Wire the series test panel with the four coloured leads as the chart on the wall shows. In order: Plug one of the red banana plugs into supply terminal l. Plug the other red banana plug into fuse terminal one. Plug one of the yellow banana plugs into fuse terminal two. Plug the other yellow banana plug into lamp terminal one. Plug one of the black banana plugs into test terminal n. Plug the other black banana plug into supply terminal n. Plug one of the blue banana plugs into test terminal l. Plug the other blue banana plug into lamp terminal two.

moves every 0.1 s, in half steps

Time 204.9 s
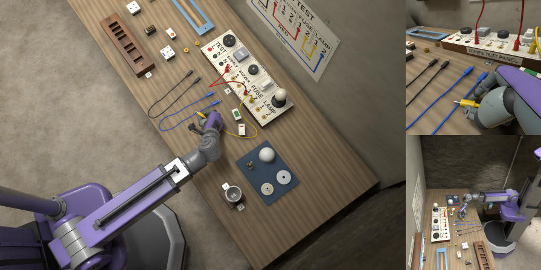C573 R485845376448575540566506575000t516542622i516565622m506537587r492531578l482532569e474808318

Rt500513494i501485497m500498496
Ri501487498m500498496r500499496l502499496
Rt501513495m500498496r500499496l502500496
Rm500498496r500499496
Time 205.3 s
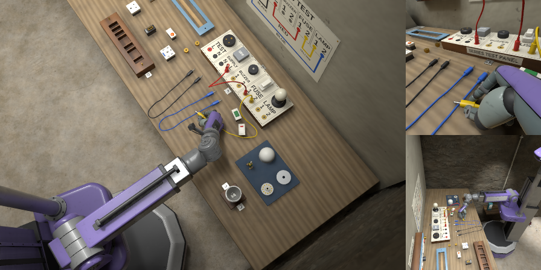C573 R485845376448575540566506575000t516542621i516563622m506536584r492530573l484531564e474808318

Rm500498496r500499496l501499496
Ri502489498m500498496r500499496l500499496
R499498496t501515493i502488497m501498496r500499496
R501484491i502487497m501499496r500499496l500500497
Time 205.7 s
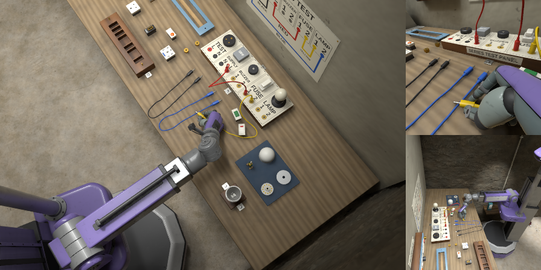C573 R485845376448575540566506575000t516542622i516563622m506535582r492529570l484530560e474808318

R503464486m501499496r500499496
R510444475t501510496i501492498m500499496r500500496l500501498
R518436461t500506498i500495499m500499496
R530438444t500507497m500499496l500501501
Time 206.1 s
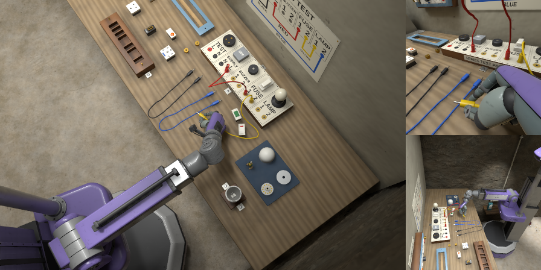C573 R487835370448576540566506575000t516542622i515564622m506535579r492529566l483531557e476801314

R540446434499498498500t500508497i501492499m500499496r500501497l501500501
R545458430495492491500t500510496i501490498m500499496
R545466437488484485500t501511495i502488497m500499496l501500500
R541474449483480478500t501513494i502487497m500499496
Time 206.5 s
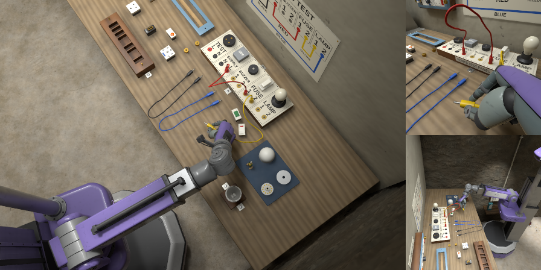C573 R496827357451581533562506579000t516542621i516564622m506534575r492529565l483531557e483792305

R536476459481476473500t501515494i502486497m500499496r499500498
R532478465483476470500m500499496
R532480467484476469500
R532480467485476471500t501510495i501492498
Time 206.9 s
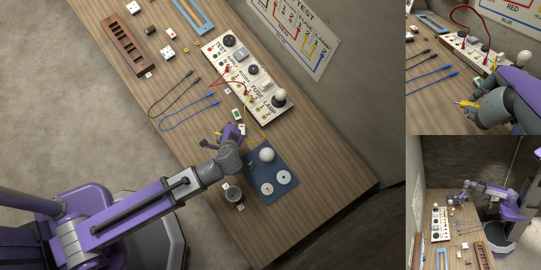C573 R502824350463591518551504586000t515542622i516563622m507533571r492529564l483531556e488784304

R533480469487476471500t501507497i501497499l500500501
R534478470488476468500m500500501r500500499l500500502
R535480472488476468500t501505498i501494499
R536482476490478467500m500500502r500501500l501500503
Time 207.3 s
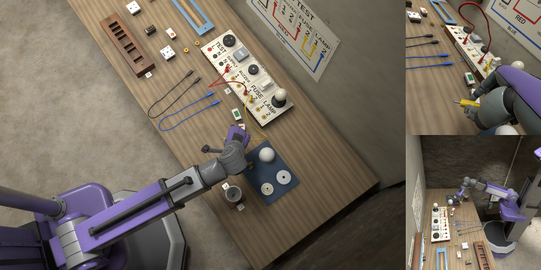C573 R510820344481598505537502593000t516542621i516565622m507533571r492529564l483531557e491778304

R539482479492478467500
R540484487495476468500
R544486497495476468500
R543490507496476467500t500506498
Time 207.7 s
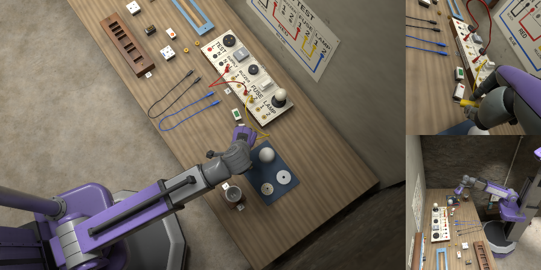C573 R519817341503600499521500598000t516542621i516565623m507533572r492530566l483531558e493774304

R542494514498478467500t501508497i501491498m500500499r500500498l501500500
R536498523500478466500t501510496i501490498
R533502531500476466500t501511495i501488497m500500498r500499497l501500499
R527504537503476467500t501513494i501487497
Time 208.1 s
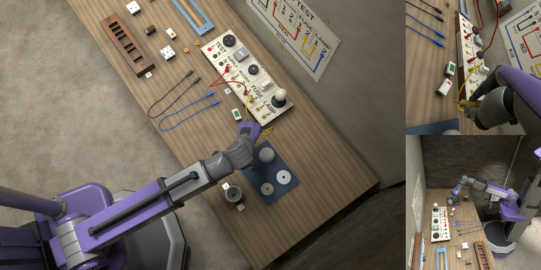C573 R528817346526596500505498600000t516542621i515564622m507533571r492529565l483531558e495775307

R522504541503476467500t501514494i502485497
R513506542505476466500
R506508545507476467500
R500510545509476467500i502487497
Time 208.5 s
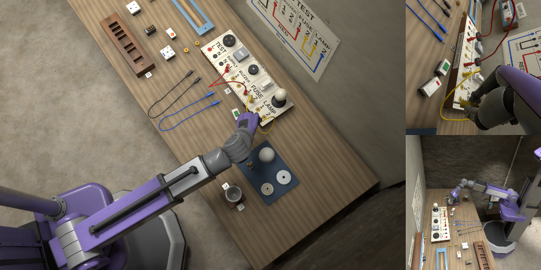C573 R532818357549587510485496599000t515542622i516563622m507533571r493529564l483531557e494779312

R497508544509476467500
R497508544510476469500t502515493
R498510546510476471500
R504512550511478472500
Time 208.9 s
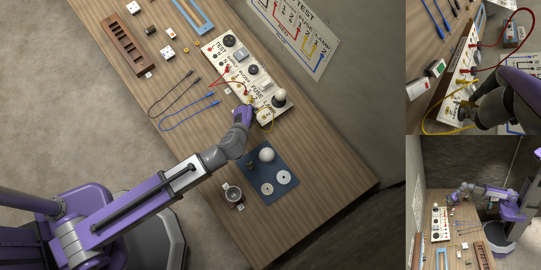C573 R532820365562575523470495595000t516542622i516563622m507533571r493529564l483531557e491786315

R507514553512480474500
R508518550509488484500
R507522542505494492500
R505524524
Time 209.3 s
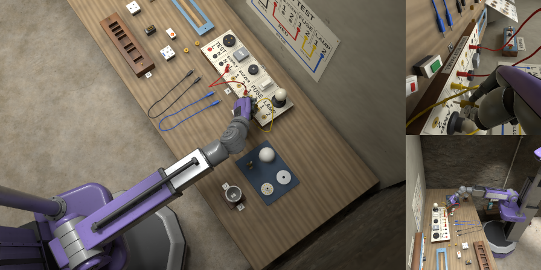C573 R534824376568566533461495592000t516542622i516563622m507533571r493529564l483531557e492792321

R501524508t501511496i501492499
R500514500t500508498i501494499
R499504498m500500501r499500499l500500502
Rm500500502r499501500
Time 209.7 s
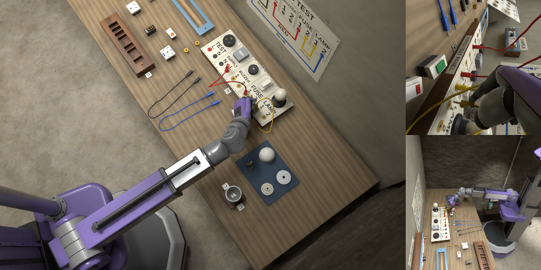C573 R534827377568565533461494592000t515541623i516563622m507533571r492529564l483531557e493795322

Ri501493499
hold
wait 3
R499496496
hold
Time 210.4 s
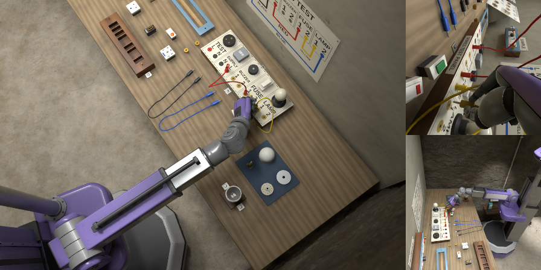C573 R534827377568565533461494592000t515541623i516563622m507533572r492530565l482531558e493795322

hold
hold
R504500500
R510502503499500498500
R512504504499500496500
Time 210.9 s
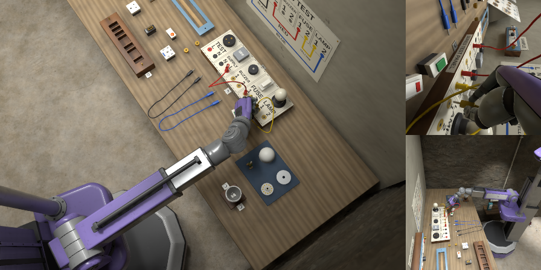C573 R535827377568565533461495592000t515541623i516563622m507533572r492530565l482531558e493796322

R510504503
R507504502
R504504500501500497500
R502504499
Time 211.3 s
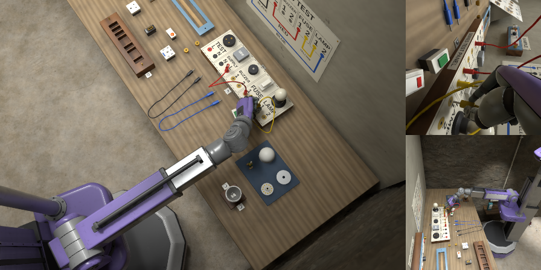C573 R537829378569564533460496592000t515541623i516563622m507533572r492530565l482531558e495797323

R499506498
R499508498
R499508498
R499504498
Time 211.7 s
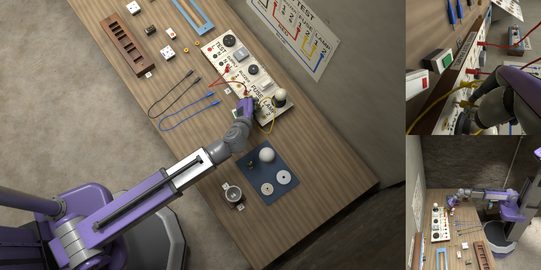C573 R537831378570564533460496592000t515541623i516563622m507533572r492530565l482531558e494798323

hold
hold
R499498498
hold
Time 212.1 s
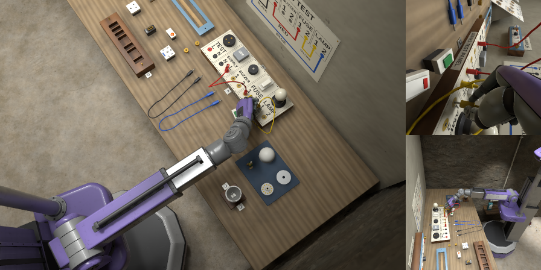C573 R537831378570564533460496592000t515541623i516563622m507533572r492530565l482531558e494799323

R499500498t501513495i501490498m500500501l501500502
R499502498t502516494i502487497m500499500l501500501
R501506497t502516493m500499499r500500498l501500500
R501508497t502516493i502486496
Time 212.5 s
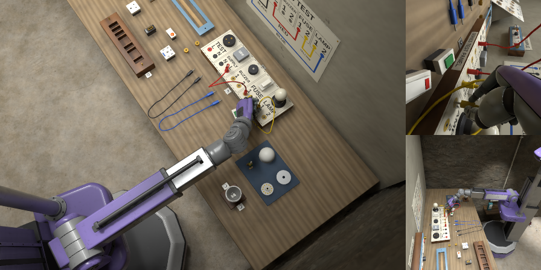C573 R537831378570564533460496592000t515541623i516562622m506533572r492530565l483531558e494799323

R501510497t502519492i502484496m500500498l501500499
R502510499t503522490i503480494
R502510499t504524488i504476492
Rt505526486i504474491
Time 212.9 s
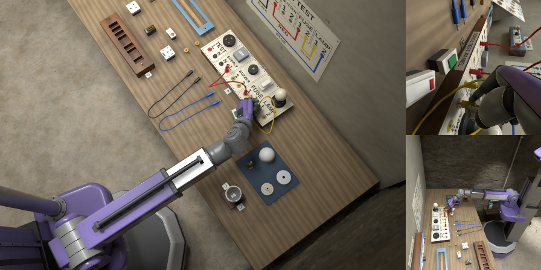C573 R537833378570564533460496592000t513542622i516562622m506533571r492529564l483531557e495801323

Rt506529484i505471489
Rt506530483i505470488
Rt506529484i503472489
R499498498t505524488i503478492m501499500l501500501
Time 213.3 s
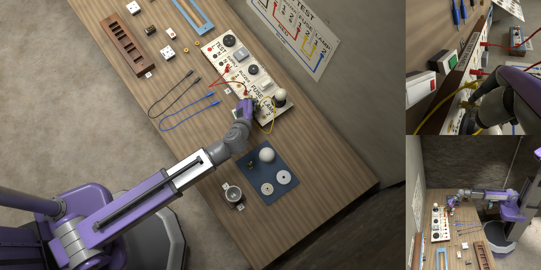C573 R537833378570564533460496592000t513543622i516561622m506533571r492529564l483531557e494801323

Rt504518492i502484495m501499501l501500502
Rt503512496i501491498m500500503r499500502l501500504
R504500500t501507498i499498499m500500505r499500504l501500506
R504500500m500501503l500500503
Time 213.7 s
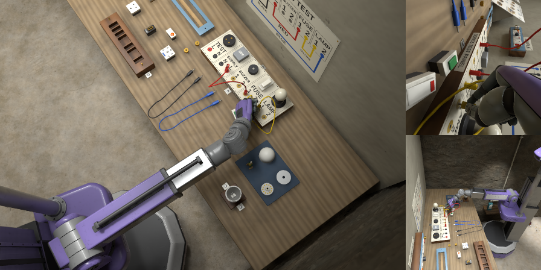C573 R536833378570564533460496592000t515546621i518557621m506534573r492529568l483531560e494800323

Rt501505498i500499499m500501503r500500503l500500502
Rt500496500i499502501m500500507r500500504l500500502
Rt500488500i498506501m500501508r500500506l500501508
Rt500486500i498508501m500500510
Rt500488500i498509501m500500508r500501503
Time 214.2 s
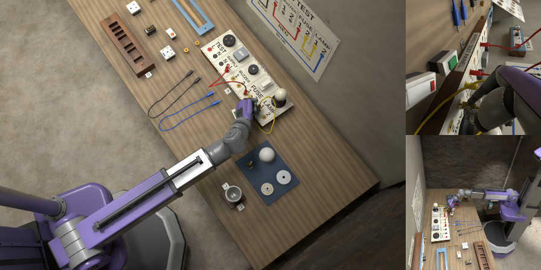C573 R537833378569564533460496592000t515537622i517557621m506535580r492529575l482531567e494800323

Rt500494500i498510501m500502507r500501502l500502504
Ri498509501r500501502l500501502
Ri499503500l500501502
R500498500498500501500i500499500
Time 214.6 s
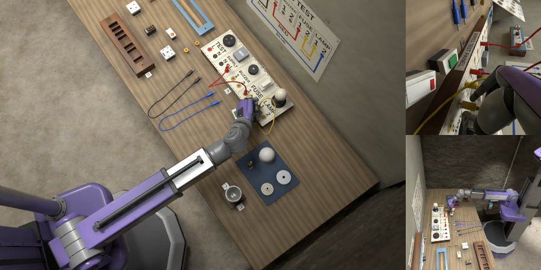C573 R537833379570564533460496592006t515531622i515567623m506536587r492531577l482532569e495801323

R502496506492500501500
R503494508490500502500i501497500l500500501
Ri500498500
R501496497i500499500
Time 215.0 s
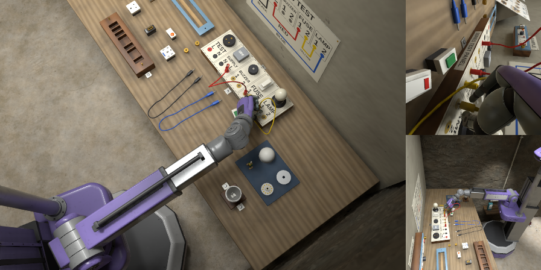C573 R538833380569566530460500592005t515531622i516565623m506537587r492531578l482532570e496798326

hold
hold
Rt499501501i500498500
R501498497t500504500i501495499
R502504495t500504500
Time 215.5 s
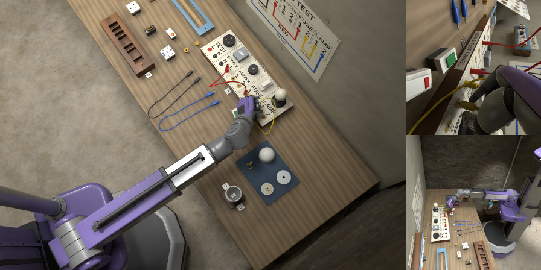C573 R538833379569566530460500592001t515532622i516561622m506537587r492531578l481532570e496798326

R502510495t500505500
R502512495t500504500i499507501
R500512496t500504500i499507501
R500508496t500504500
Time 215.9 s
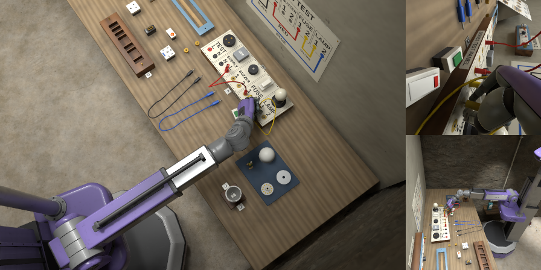C573 R538835379569566530460500592000t515537622i515567623m506537587r492531578l481532570e496800325

Rt500504500
Rt500504500
Rt500504500
Rt500504500
Rt499500500i500496500
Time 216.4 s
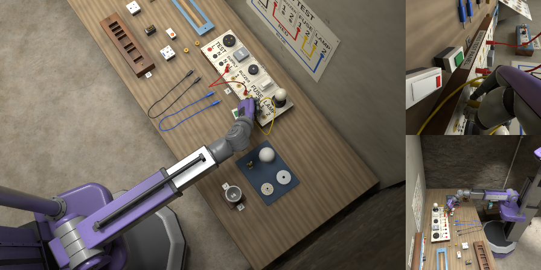C573 R538836379569566530460500592000t515540623i515568623m506537588r492531578l481532570e496801325

Rt499490499
Rt499489499m500499499
Rt500492499
Rt500497500
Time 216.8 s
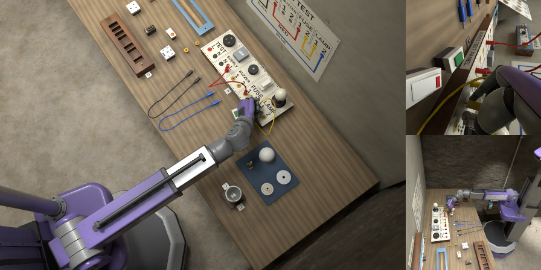C573 R538836379569566530460500592004t515532622i515565623m506537587r492531578l481532570e496801325

R499492498i500499500
R499484498t500501500
R499484498
hold
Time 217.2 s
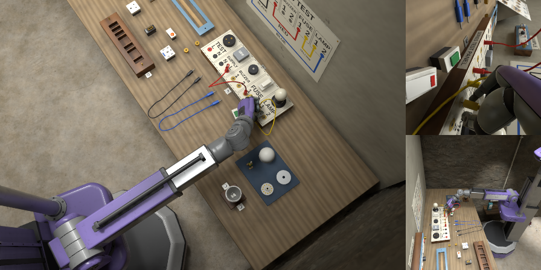C573 R538834379569566530460500592004t515531622i515564622m506536587r492531578l481532570e496799325

hold
R497494499
R496490501501500497500
hold
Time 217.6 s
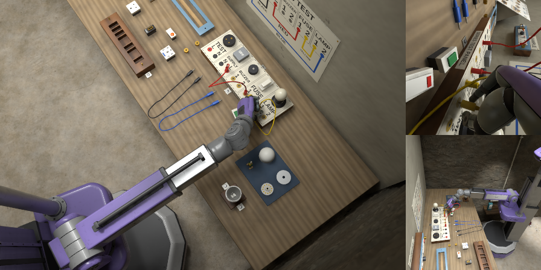C573 R538833379570565530460500592004t515531622i516564622m506536587r492531578l481532570e496799326

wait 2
Rt500502500i500498500
Rt500505500i501495499
hold
Rt500505500i501496499
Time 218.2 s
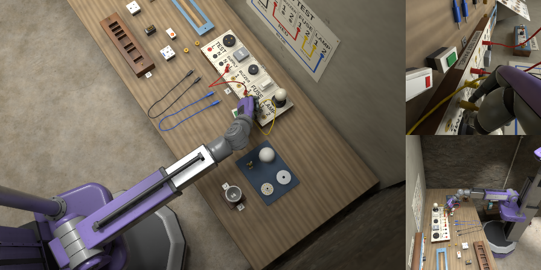C573 R538833379570565530460500592000t515535622i516560622m506536587r492531578l481532570e495799326

Rt500504500i499507501
Rt501511496i500495499m500499498r500500498l501500499
Rt503523488i503480493m500498496r500499496l502499497
Rt505532481i506466486m500498496l502499496
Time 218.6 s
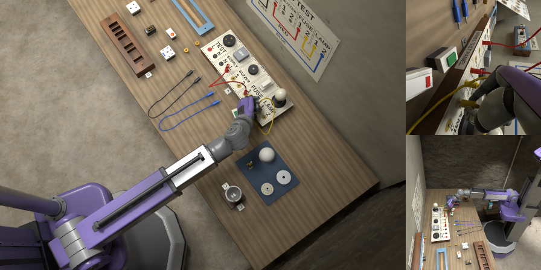C573 R538833379570565530460500592000t515540621i516561622m506535585r492530576l482531568e495799326

Rt505531482i507466485m500498496r500499496l502499496
R500504496m500498496r500499496l502500496
R500510494m500498496r500499496l501499496
R502514495t505531482m500498496r500499496l501499496
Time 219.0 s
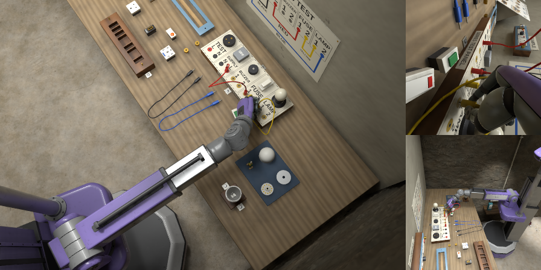C573 R538833379570565530460500592000t515540620i516561622m506534582r492529572l483530563e495799325

R502518495m500499496r500499496l501499496
Rm501499496r500499496
Rm501499496r500499496
Rt506530483m501499496r500499496l500501498
hold
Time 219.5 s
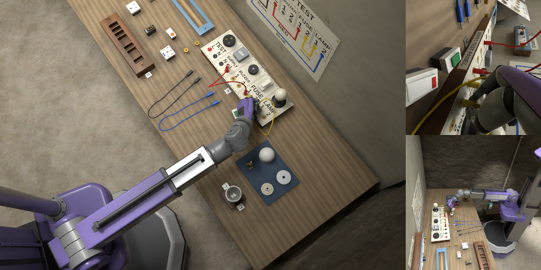C573 R538834379570565531460499592000t513541620i516562622m507534579r492528568l484530559e495801325

Rm500499496r500500497
R501512497
R503514497m500499496l500501499
R503516497m500499496r499501498
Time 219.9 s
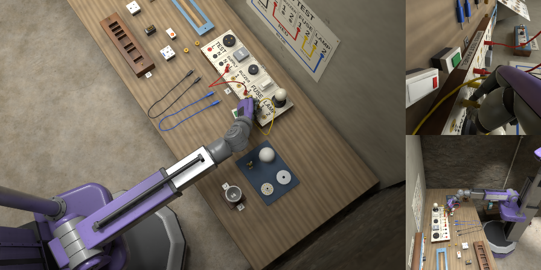C573 R538834379570565531460499592000t512542620i516562622m507534577r492528566l483531558e495801325

R503518497
R503516497m500499496r500501498
hold
Rm500499496
hold
